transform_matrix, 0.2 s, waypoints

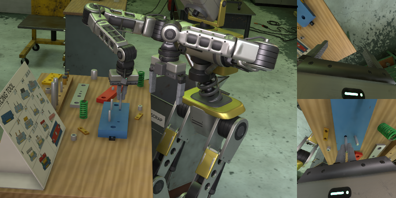R 300 -182 93, -12 -23 -97, 88 -48 1, 9. L 446 195 265, 0 0 -100, 0 100 0, 110. Base. Camera 1494 1148 833, -66 -65 -38, -72 69 7
right matrix: 0.463 0.879 -0.118 0.300 0.848 -0.478 -0.229 -0.182 -0.258 0.006 -0.966 0.093; gripper: 0.009
left matrix: -1.000 -0.002 0.000 0.446 -0.002 1.000 -0.001 0.195 0.000 -0.001 -1.000 0.265; gripper: 0.110
base: 0.000 0.000 0.000

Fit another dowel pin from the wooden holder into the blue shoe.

right matrix: 0.462 0.879 -0.118 0.300 0.849 -0.477 -0.229 -0.182 -0.257 0.006 -0.966 0.092; gripper: 0.000
